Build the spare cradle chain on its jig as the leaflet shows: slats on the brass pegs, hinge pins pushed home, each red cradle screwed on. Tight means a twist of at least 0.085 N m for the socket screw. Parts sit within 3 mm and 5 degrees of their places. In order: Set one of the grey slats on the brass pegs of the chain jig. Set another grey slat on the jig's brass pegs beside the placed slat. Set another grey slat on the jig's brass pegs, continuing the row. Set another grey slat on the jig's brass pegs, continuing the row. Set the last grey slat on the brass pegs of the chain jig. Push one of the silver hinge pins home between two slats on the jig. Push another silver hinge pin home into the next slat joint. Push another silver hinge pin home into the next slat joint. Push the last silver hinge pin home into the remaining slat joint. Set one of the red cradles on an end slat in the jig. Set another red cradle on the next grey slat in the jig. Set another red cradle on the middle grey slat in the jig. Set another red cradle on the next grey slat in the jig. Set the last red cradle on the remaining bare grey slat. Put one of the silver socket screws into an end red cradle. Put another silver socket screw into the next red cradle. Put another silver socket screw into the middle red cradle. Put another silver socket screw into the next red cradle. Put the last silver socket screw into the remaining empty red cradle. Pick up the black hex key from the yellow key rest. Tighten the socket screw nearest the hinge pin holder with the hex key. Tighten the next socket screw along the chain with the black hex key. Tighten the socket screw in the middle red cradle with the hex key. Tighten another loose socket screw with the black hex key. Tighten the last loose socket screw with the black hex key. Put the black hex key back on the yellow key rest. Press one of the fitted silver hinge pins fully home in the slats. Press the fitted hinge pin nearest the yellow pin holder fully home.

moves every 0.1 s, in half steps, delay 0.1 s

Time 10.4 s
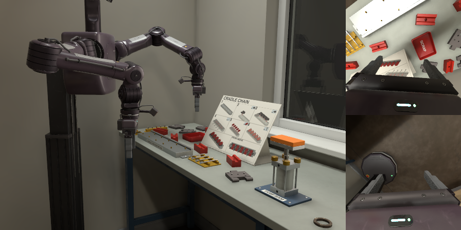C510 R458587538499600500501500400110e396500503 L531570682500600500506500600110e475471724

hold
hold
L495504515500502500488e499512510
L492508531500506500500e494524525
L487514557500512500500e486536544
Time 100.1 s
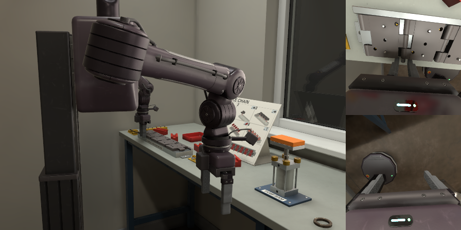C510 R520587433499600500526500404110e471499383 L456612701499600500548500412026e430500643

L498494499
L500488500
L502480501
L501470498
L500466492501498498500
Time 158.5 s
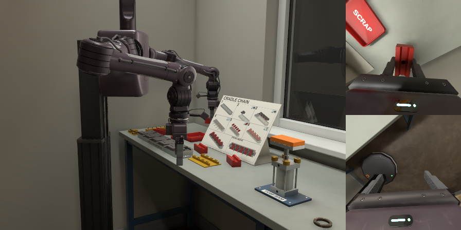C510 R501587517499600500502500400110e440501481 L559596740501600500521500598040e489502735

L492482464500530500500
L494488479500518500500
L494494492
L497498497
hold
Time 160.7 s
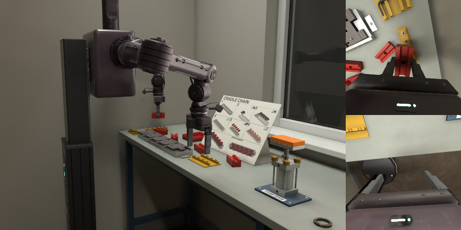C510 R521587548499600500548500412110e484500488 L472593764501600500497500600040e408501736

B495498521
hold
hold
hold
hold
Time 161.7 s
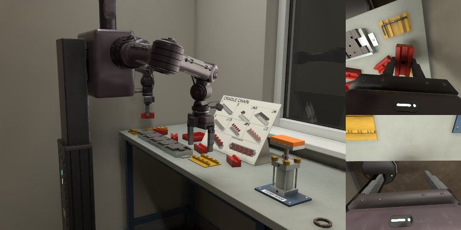C510 R523587553499600500554500416110e490501491 L459593764500600500489500599040e396501732

L505504418500482500500
L505506411498480499500
L505508411498480499500
L503508411500480500500
L504508413500482500500
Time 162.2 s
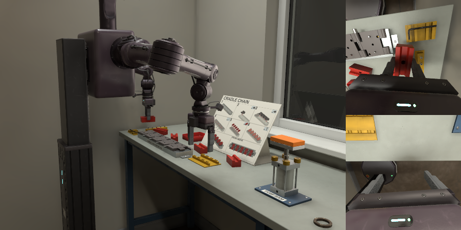C510 R523587553499600500554500416110e490501491 L461595743500600500473500596040e392502732

L505510418498482499500
L504512426498482499500
L501516435500486500500
L502518454500490500500e520506502
L500516475e518502502
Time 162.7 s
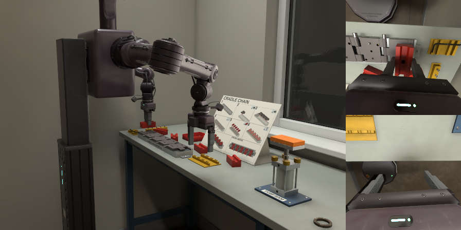C510 R523587553499600500554500416110e490500491 L462599720500600500456500590040e394505732

L499508489
hold
hold
hold
hold
L499500502500498500500
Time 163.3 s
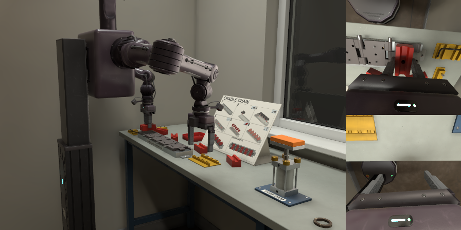C510 R523587553499600500554500416110e490501491 L462601716500600500454500589040e395505732

hold
L500500500500500500500
hold
L498498499
hold
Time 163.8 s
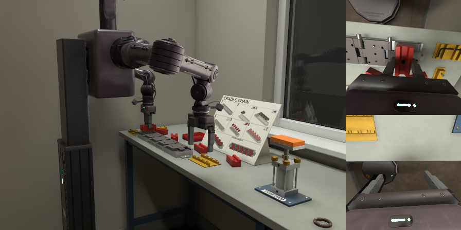C510 R523587553499600500554500416110e490501491 L463601717500600500453500589040e396505732

hold
L497502501
L497504501
L498506499500498500500
L498506499
L498506499
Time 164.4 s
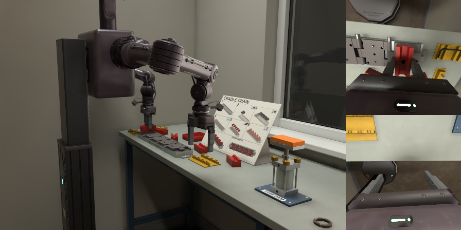C510 R523587553499600500554500416110e490501491 L462603717500600500453500588040e396505732

L498506499
L498508499
L498508499
L498508499
L498508499
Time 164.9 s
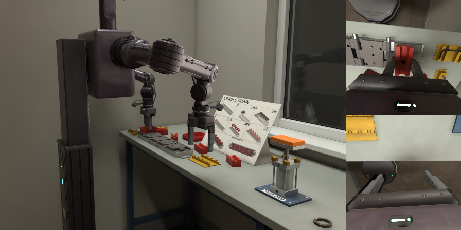C510 R523587553499600500554500416110e490501491 L462605717500600500453500588040e397506732

L498498499
hold
hold
hold
hold
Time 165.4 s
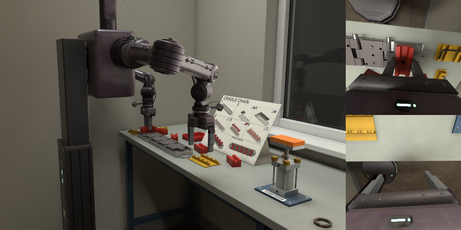C510 R523587553499600500554500416110e490501491 L462605717500600500453500588040e396506732

hold
L498500499500500500520
hold
hold
hold
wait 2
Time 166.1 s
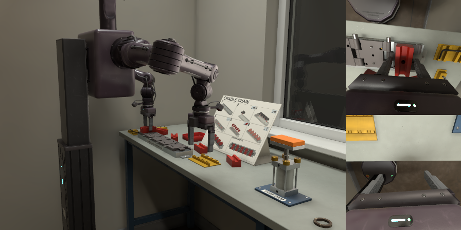C510 R523587553499600500554500416110e490501491 L462605717500600500453500588059e397506732

L498494499
L498478499
L499464502500502500500
L505468510500514500500
L512478521500526500500
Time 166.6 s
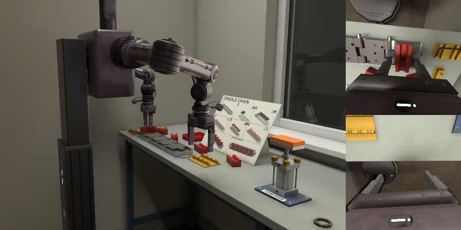C510 R523587553499600500554500416110e490501491 L463600718500600500455500589060e396505732

L519486533500538500500
L524490543500550500500
L527494548500558500500
L530498551500560500500
L531500554500564500500
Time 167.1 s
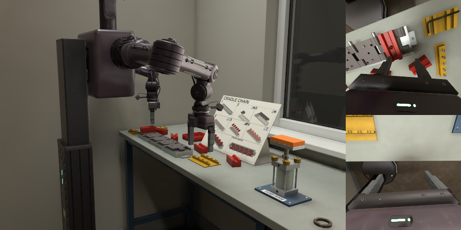C510 R523587553499600500554500416110e490501491 L469597728500600500497500600060e399504733

L531502554500564500500e537494501
L530506551500562500500
L527514548503558499500
L521528540503548499500
L516536530500538500500
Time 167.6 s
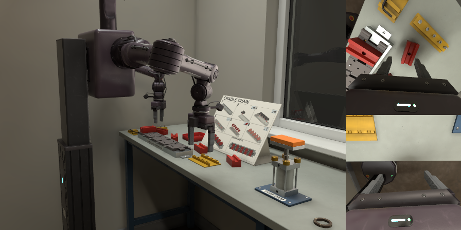C510 R523587553499600500554500416110e490501491 L478600743500600500552500586060e409504733

L509534518500524500500
L502526507
L499514502501502498500
hold
hold
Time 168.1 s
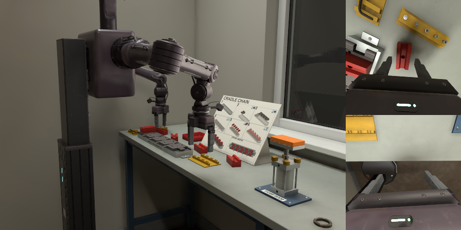C510 R523587553499600500554500416110e490501491 L480607746500600500564500577060e414507732

L499498497
hold
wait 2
L497498497
hold
hold
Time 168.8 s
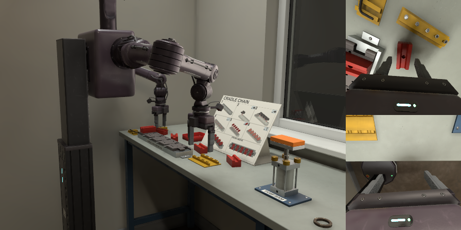C510 R523587553499600500554500416110e490501491 L480607746500600500564500577060e414507732

L498500499
L498508499
L500518500
L500524500
L498528499
L498526499
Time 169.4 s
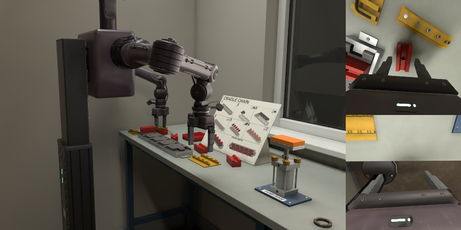C510 R523587553499600500554500416110e490501491 L480610746500600500564500577060e415508732

L498520499500502500500
L498510499
hold
hold
hold
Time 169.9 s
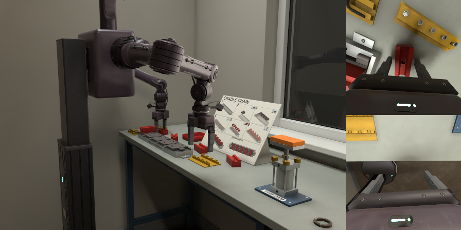C510 R523587553499600500554500416110e490501491 L480615746500600500565500576060e417510731

L498498499500500500460
L498500499500500500460
L498500499500500500460
hold
L498498499500500500460
L498498499500500500460
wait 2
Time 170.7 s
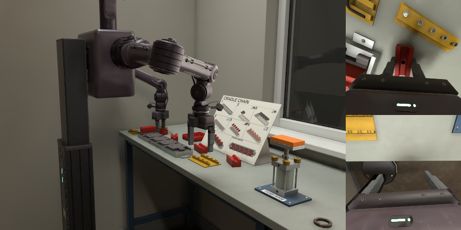C510 R523587553499600500554500416110e490501491 L480615746499600500565501576041e417510731

L499490497
L499478497
L498466499
L498454499500502500500
L498448493501506498500e492474506
L497446489500510500500
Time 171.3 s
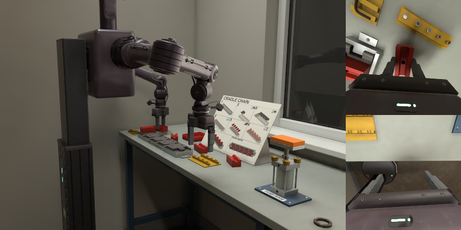C510 R523587553499600500554500416110e490501491 L480609746500600500565500576041e415508732

L495446482500518500500
L495450475500528500500
L494460467500538500500
L492472460500546500500
L492482453500552500500
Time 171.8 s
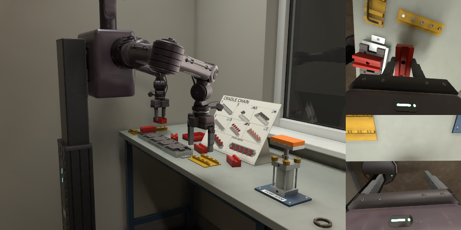C510 R523587553499600500554500416110e490501491 L479595740500600500580500560041e410502733

L491492449500558500500
L489498448500560500500
L489500446500560500500
L491498447500558500500
L491498447498560499500e508490500
